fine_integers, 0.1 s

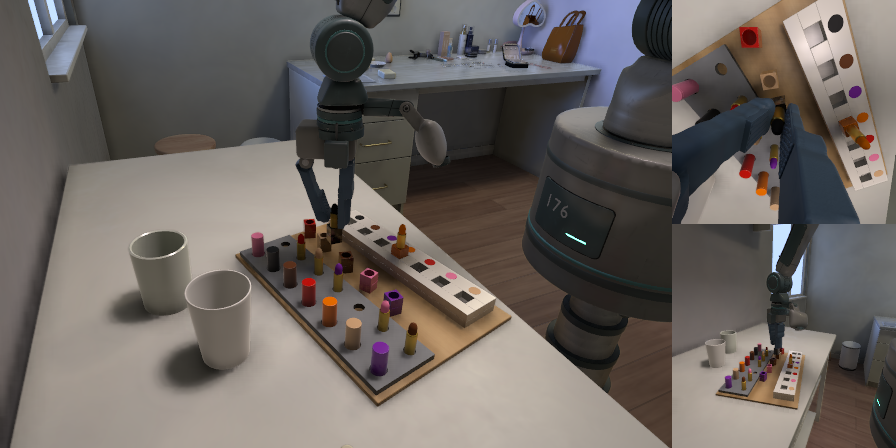R 547 -84 84, -2 2 -100, -89 45 2, 12. Base. Camera 765 482 419, -31 -81 -50, -94 34 3
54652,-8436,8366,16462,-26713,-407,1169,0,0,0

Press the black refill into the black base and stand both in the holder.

52697,-10827,9600,17527,-25995,-284,0,-4,3,-1
